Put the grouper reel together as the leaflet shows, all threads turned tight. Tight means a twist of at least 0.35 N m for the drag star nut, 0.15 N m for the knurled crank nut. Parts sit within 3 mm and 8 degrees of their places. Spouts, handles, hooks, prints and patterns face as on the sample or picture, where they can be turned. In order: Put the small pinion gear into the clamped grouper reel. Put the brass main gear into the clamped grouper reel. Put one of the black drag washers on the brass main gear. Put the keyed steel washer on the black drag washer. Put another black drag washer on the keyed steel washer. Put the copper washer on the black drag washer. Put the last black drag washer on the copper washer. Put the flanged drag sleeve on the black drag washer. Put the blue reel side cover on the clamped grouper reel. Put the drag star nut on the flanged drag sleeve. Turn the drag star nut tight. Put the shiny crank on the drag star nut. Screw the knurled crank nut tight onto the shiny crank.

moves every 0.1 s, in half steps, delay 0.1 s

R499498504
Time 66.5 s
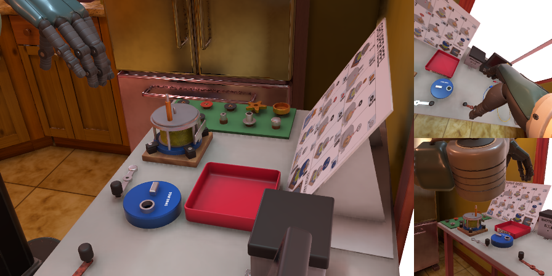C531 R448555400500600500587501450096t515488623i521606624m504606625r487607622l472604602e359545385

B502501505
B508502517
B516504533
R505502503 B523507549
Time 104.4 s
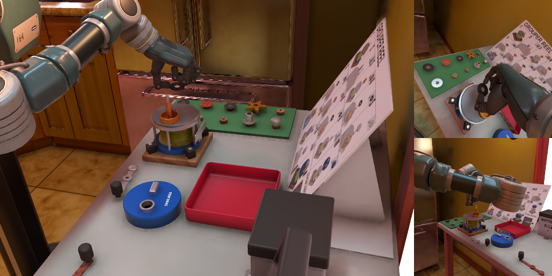C531 R478598471499600509598500520017t517524607i518568608m506544565r490541558l478541553e413564389

R481486455
R488500471
R493510486
R497510497
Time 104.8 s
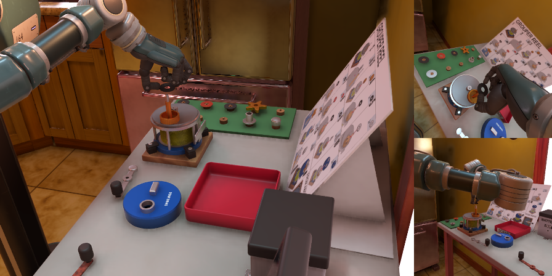C531 R474596462498600509598500520017t517524607i518568608m506544565r490541558l478541553e405561385

R498506502
hold
R498500502
hold
hold
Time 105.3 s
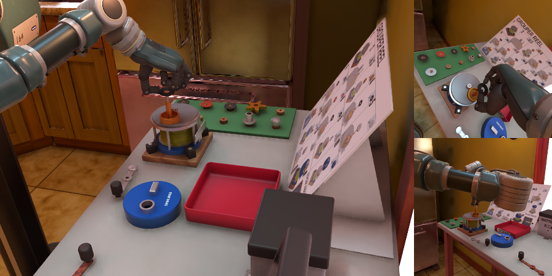C531 R474597461498600509598500520017t517524607i518568608m506544565r490541558l478541553e405562385

hold
R498502502
R498506502
R498510502
R498510502
R498510502
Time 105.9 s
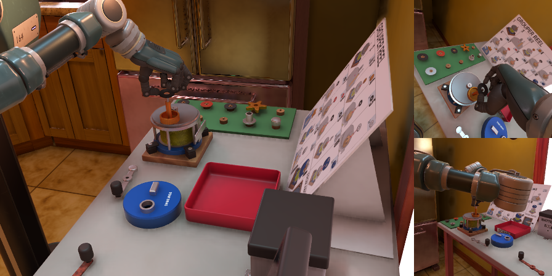C531 R474599461498600509598500520017t517524607i518568608m506544565r490541558l478541553e404562385

R497510503
R499510504
R499510504
R498508502t499502499i501494497r500501499
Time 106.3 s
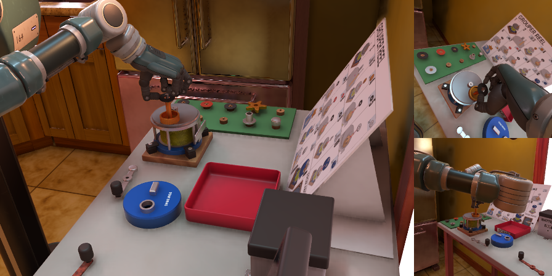C531 R474601461498600509598500520017t517524607i518568608m506544565r490541558l478541553e404563385

R498506502
R498506502
hold
R500504502
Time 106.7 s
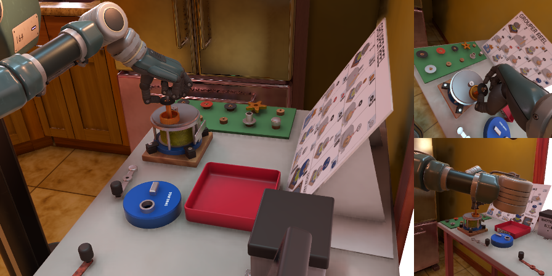C531 R474603461498600509598500520017t517524607i518568608m506544565r490542558l479541553e403564385

R499504504
R497506503
R498508502
R498510502
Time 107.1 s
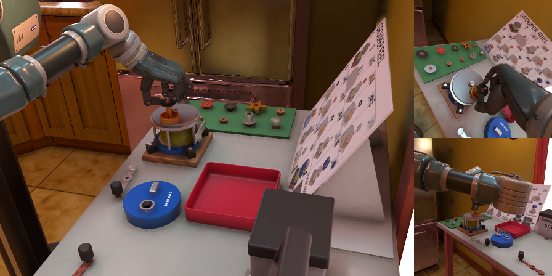C531 R474604461498600509598500520017t517524607i518568608m506544565r490542558l479541553e403564385

R498510502
R497510503
R498510502
R498510502
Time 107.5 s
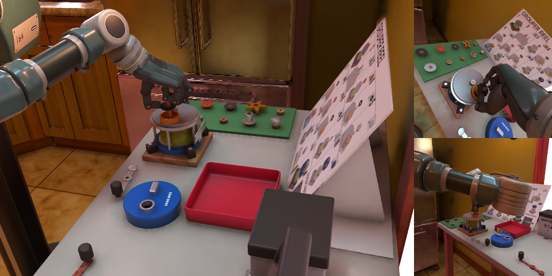C531 R474606461498600509598500520017t517524607i518568608m506544565r490542558l479541553e403565385

R498510502
R497510503
R497510503
R500508502t499503499m500501499r500501499l500500499
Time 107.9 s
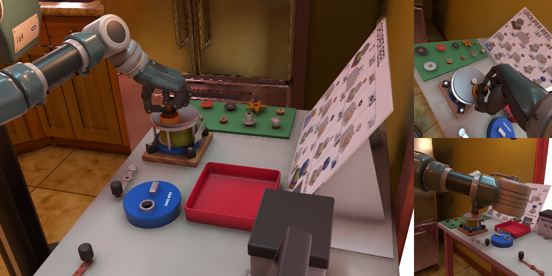C531 R474609461498600509598500520017t517524607i518568608m506544565r490542558l479541553e403566385

R500508502
R497508503
R497506503t500503498i500495498
R497498503
